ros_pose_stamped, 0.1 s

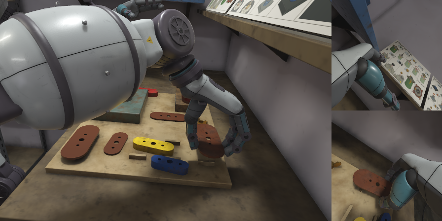R 755 -96 71, 3 0 -100, 100 0 3, 52, tips 21 20 153, 30 93 155, 6 94 155. L 534 388 321, 73 -68 8, -62 -71 -34, 119, tips 21 13 152, 30 -130 154, 6 -130 154. Camera 651 -528 350, -1 90 -43, 100 5 7
right_pose: {position: {x: 0.7550, y: -0.0961, z: 0.0706}, orientation: {x: 0.707, y: 0.707, z: 0.010, w: 0.011}}
right_gripper: {position: 0.0525}
right_thumb: {thumb_x: 0.0214, thumb_y: 0.0203, thumb_z: 0.1534}
right_index: {index_x: 0.0302, index_y: 0.0926, index_z: 0.1546}
right_middle: {middle_x: 0.0055, middle_y: 0.0937, middle_z: 0.1547}
left_pose: {position: {x: 0.5341, y: 0.3882, z: 0.3211}, orientation: {x: 0.577, y: -0.355, z: 0.721, w: 0.145}}
left_gripper: {position: 0.1190}
left_thumb: {thumb_x: 0.0214, thumb_y: 0.0135, thumb_z: 0.1519}
left_index: {index_x: 0.0299, index_y: -0.1296, index_z: 0.1536}
left_middle: {middle_x: 0.0058, middle_y: -0.1301, middle_z: 0.1545}

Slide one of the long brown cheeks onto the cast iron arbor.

right_pose: {position: {x: 0.7511, y: -0.0919, z: 0.0802}, orientation: {x: 0.707, y: 0.707, z: 0.010, w: 0.011}}
right_gripper: {position: 0.0373}
right_thumb: {thumb_x: 0.0224, thumb_y: 0.0412, thumb_z: 0.1499}
right_index: {index_x: 0.0300, index_y: 0.0794, index_z: 0.1525}
right_middle: {middle_x: 0.0056, middle_y: 0.0859, middle_z: 0.1530}
left_pose: {position: {x: 0.5340, y: 0.3883, z: 0.3212}, orientation: {x: 0.577, y: -0.355, z: 0.721, w: 0.145}}
